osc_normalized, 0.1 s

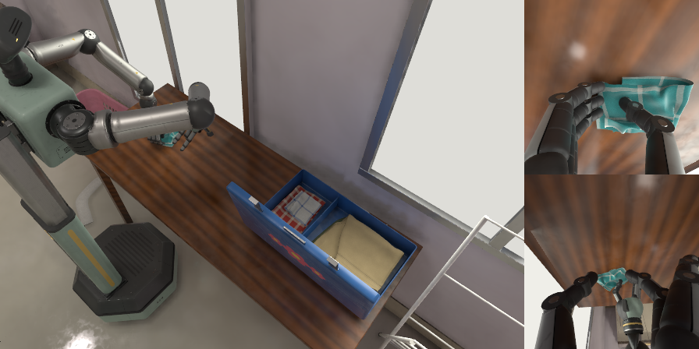R 517 -175 171, -1 31 -95, -100 0 1, 40, tips 0 -30 145, 23 98 133, 0 28 146, -23 99 132. L 471 49 19, 1 -3 -100, 92 39 -1, 21, tips 0 20 144, 23 -19 146, 0 -19 146, -23 -19 147. Base. Camera -194 -1165 1452, 46 39 -80, 64 -76 0

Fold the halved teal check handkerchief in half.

[0.000, 0.000, 0.000, 0.000, 0.000, 0.000, 0.36, 0.000, 0.000, 0.000, 0.000, 0.000, 0.000, 0.000, 0.000, 0.000, 0.000, 0.000, 0.000, 0.000, 0.002, 0.001, 0.000, 0.000, 0.000, 0.74, 0.000, -0.016, 0.001, 0.000, 0.016, -0.001, 0.000, 0.016, 0.000, 0.000, 0.019, 0.000, 0.000, 0.000, 0.000]
